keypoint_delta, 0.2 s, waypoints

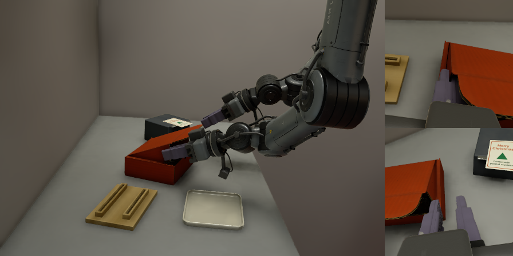R 67 345 1158, -79 57 21, 26 1 97, 22. L -40 391 990, -88 37 30, 32 0 95, 2. Base. Camera 475, 2 30 95, 100 -6 0

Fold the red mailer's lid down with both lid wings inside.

R490463503523531485520531486 L500500500498500496501500504 B500500500
